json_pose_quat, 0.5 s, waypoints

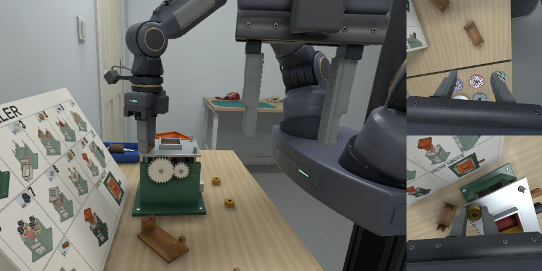R 520 -22 158, 0 0 -100, -38 -93 0, 25. L 374 331 292, 0 0 -100, -96 27 0, 60. Base. Camera 490 553 345, -16 -95 -27, -99 15 6
{"right": {"position": [0.520, -0.022, 0.158], "rotation": [0.000, 0.981, -0.193, -0.001], "gripper": 0.025}, "left": {"position": [0.374, 0.331, 0.292], "rotation": [0.002, 0.604, -0.797, 0.000], "gripper": 0.060}, "base": [0.000, 0.000, 0.000]}

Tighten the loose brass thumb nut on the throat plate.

{"right": {"rotation": [0.000, 0.733, -0.680, -0.001], "gripper": 0.012}}
